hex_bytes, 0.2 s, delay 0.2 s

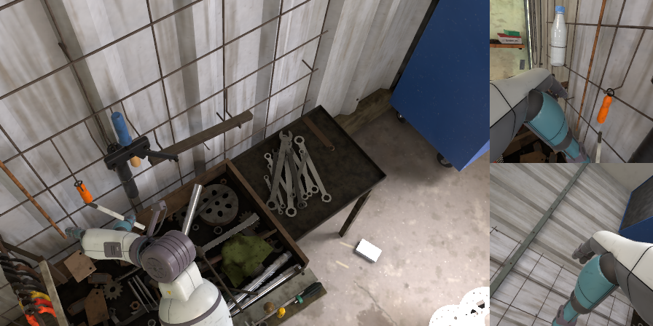R 513 662 510, -88 1 47, 47 3 88, 119, tips 21 -14 152, 30 130 154, 6 130 155. L -305 1114 410, -32 75 58, 94 18 29, 84, tips 21 13 152, 21 -128 153, 9 -54 93. Camera 1495, 3 89 46, 100 -3 0

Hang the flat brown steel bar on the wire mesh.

8008017FF80080080000080080080080080080080080080085490C7EA77181298A7BE8027AA80780185F80A800800800
